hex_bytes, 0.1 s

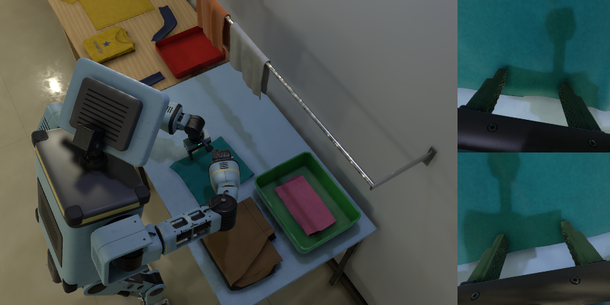R -29 1704 950, 3 100 2, 86 -3 51, 70. L -142 1707 1111, 3 100 1, -86 3 -50, 70. Base. Camera 1730, 0 84 55, 100 1 0

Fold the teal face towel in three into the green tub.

80180082C8008008005C37FF8038298008008005D5800800800
